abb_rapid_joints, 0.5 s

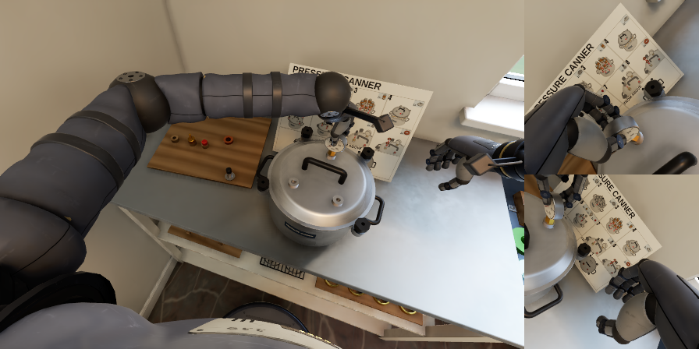R joints 14 42 0 123 47 -90 9, 481 -300 277, 0 0 -100, 96 27 0, 34, tips 16 22 124, 21 71 125, 4 72 125, -13 72 121, -28 74 109. L joints 77 11 -88 87 46 -67 59, 573 -84 251, 0 0 -100, -92 40 0, 13, tips 19 -32 124, 27 -61 125, 3 -59 124, -10 -42 56, -22 -42 51. Torso joints 890. Base. Head 12 57. Camera 118 15 728, 54 11 -84, 20 -98 0
T_ROB_R: MoveAbsJ [14.3,41.8,-0.4,122.9,46.7,-90.1,9.3], vmax, fine, tool0;
T_ROB_R: g_MoveTo 34.2;
T_ROB_R: Set_thumb [15.5,22.3,123.9];
T_ROB_R: Set_index [21.4,71.4,125.3];
T_ROB_R: Set_middle [4.1,71.6,125.3];
T_ROB_R: Set_ring [-12.6,71.9,121.3];
T_ROB_R: Set_little [-27.7,73.8,109.3];
T_ROB_L: MoveAbsJ [76.5,10.9,-87.7,86.9,45.6,-67.4,58.8], vmax, fine, tool0;
T_ROB_L: g_MoveTo 13.0;
T_ROB_L: Set_thumb [19.0,-31.7,124.2];
T_ROB_L: Set_index [27.3,-60.8,125.3];
T_ROB_L: Set_middle [3.0,-58.6,124.1];
T_ROB_L: Set_ring [-10.3,-42.0,56.0];
T_ROB_L: Set_little [-21.9,-41.8,51.1];
Set_torso [890.0];
Set_base [0.0,0.0,0.0];
Set_head [11.5,56.8];

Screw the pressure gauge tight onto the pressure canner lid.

T_ROB_R: MoveAbsJ [14.5,41.8,-0.5,122.8,46.7,-90.2,9.3], vmax, fine, tool0;
T_ROB_R: g_MoveTo 34.4;
T_ROB_R: Set_thumb [15.5,22.4,123.9];
T_ROB_R: Set_index [21.5,72.1,124.9];
T_ROB_R: Set_little [-27.7,73.5,108.8];
T_ROB_L: MoveAbsJ [77.0,14.1,-87.7,83.8,60.1,-54.5,30.2], vmax, fine, tool0;
T_ROB_L: g_MoveTo 0.0;
T_ROB_L: Set_thumb [19.2,-72.6,102.2];
T_ROB_L: Set_index [20.5,-39.5,116.1];
T_ROB_L: Set_middle [5.0,-41.1,114.5];
T_ROB_L: Set_ring [-10.2,-43.5,55.5];
T_ROB_L: Set_little [-21.5,-41.7,50.9];
Set_base [-0.1,0.0,0.0];
